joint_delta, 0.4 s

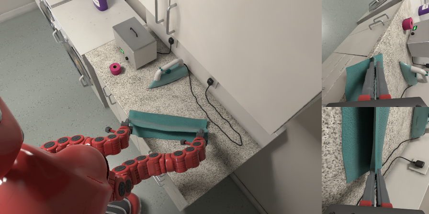R joints 81 6 -20 21 5 -29 16, 546 -550 74, 73 -8 -68, 68 6 73, 3. L joints -85 4 27 23 7 -35 -9, 532 -130 72, 71 15 -69, 69 3 72, 3. Torso joints 836. Camera 14 -415 1290, 47 8 -88, 18 -98 0

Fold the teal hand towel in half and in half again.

R514499506495517505484497 L471496492496473501523497
